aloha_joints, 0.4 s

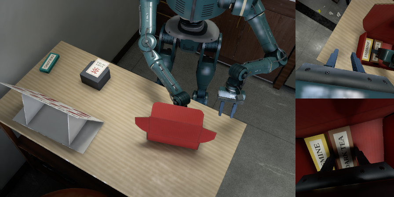R joints 64 -8 -84 39 58 -70 49, 569 34 20, 18 -1 -98, 3 -100 1, 58. L joints 36 41 -36 110 39 -92 43, 512 241 161, 43 0 -90, 4 -100 2, 40. Torso joints 459. Base. Camera 1303 65 1314, -56 -13 -82, -25 97 1
[0.636, 0.721, -0.636, 1.920, 0.684, -1.605, 0.745, 0.36, 1.122, -0.135, -1.469, 0.678, 1.012, -1.216, 0.857, 0.53, 0.459, 0.000, 0.000, 0.000]

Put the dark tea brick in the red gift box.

[0.636, 0.721, -0.635, 1.920, 0.685, -1.605, 0.745, 0.36, 1.121, -0.137, -1.470, 0.679, 1.012, -1.219, 0.862, 0.66, 0.459, 0.000, 0.000, 0.000]
